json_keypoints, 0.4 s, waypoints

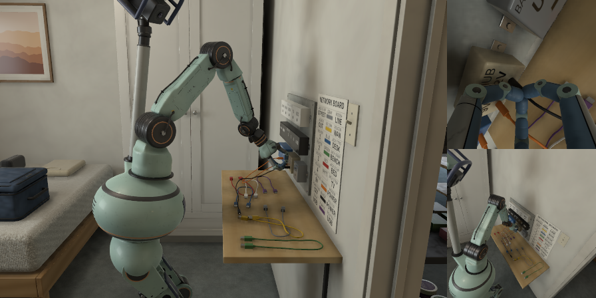R 554 91 918, 63 -21 -75, -71 23 -66, 0, tips 0 -5 130, 9 4 134, -8 5 133. Base. Camera -144 -1226 1344, 29 93 -23, 96 -30 1
{"arm": {"points": [478.5, 115.5, 1007.3, 561.5, 88.5, 924.3, 547.1, 93.1, 910.9], "thumb": [0.0, -5.4, 129.6], "index": [8.6, 4.4, 133.6], "middle": [-7.9, 4.9, 133.4]}, "base": [0.0, 0.0, 0.000]}

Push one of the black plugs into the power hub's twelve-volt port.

{"arm": {"points": [473.2, 116.6, 1005.7, 557.6, 88.8, 924.2, 540.9, 94.3, 908.4], "thumb": [0.0, 1.9, 123.6], "index": [-11.3, -6.6, 116.4], "middle": [11.3, -6.5, 116.0]}, "base": [0.4, -0.1, -0.001]}
